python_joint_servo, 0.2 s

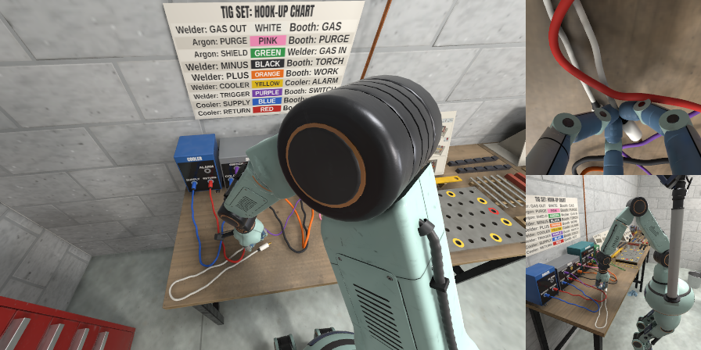R joints -33 24 122 -29 30 82, 350 190 45, 10 -14 -99, 91 -39 15, 0, tips 0 -2 146, 11 9 146, -7 4 143. Torso joints 283. Base. Head -8 46. Camera 53 199 685, 69 -10 -72, -14 -99 0
arm.servo_j([-0.579, 0.421, 2.136, -0.500, 0.525, 1.432])
arm.gripper.move(0.000)
arm.move_thumb(0.000, -0.002, 0.146)
arm.move_index(0.011, 0.009, 0.146)
arm.move_middle(-0.007, 0.004, 0.143)
torso.move(0.283)
base.move(0.000, 0.000, 0.000)
head.move(-0.138, 0.803)

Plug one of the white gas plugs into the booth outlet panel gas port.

arm.servo_j([-0.621, 0.327, 2.266, -0.528, 0.505, 1.507])
arm.gripper.move(0.024)
arm.move_thumb(0.000, 0.021, 0.128)
arm.move_index(-0.017, -0.010, 0.123)
arm.move_middle(0.016, -0.009, 0.124)
